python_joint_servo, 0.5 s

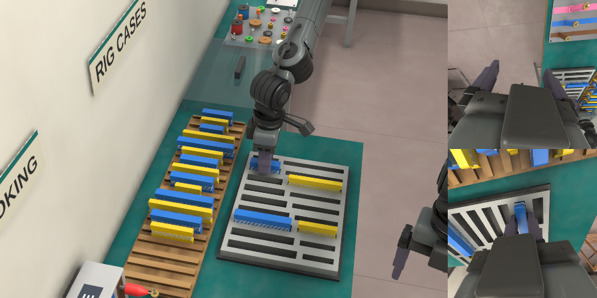R joints -41 -8 -3 102 16 -59 58, 136 -206 41, 0 0 -100, -96 -27 0, 24. L joints 3 0 -5 99 -1 -102 6, 449 209 228, 0 0 -100, 0 -100 0, 94. Torso joints 685. Base. Camera 1081 187 953, -67 -36 -65, -48 88 1
right.servo_j([-0.724, -0.144, -0.047, 1.775, 0.274, -1.036, 1.004])
right.gripper.move(0.024)
left.servo_j([0.056, -0.007, -0.087, 1.725, -0.012, -1.782, 0.099])
left.gripper.move(0.094)
torso.move(0.685)
base.move(0.000, 0.000, 0.000)

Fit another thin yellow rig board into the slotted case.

right.servo_j([-0.734, -0.102, -0.096, 1.920, 0.361, -1.169, 0.969])
right.gripper.move(0.018)
left.servo_j([0.057, -0.008, -0.087, 1.725, -0.012, -1.782, 0.099])
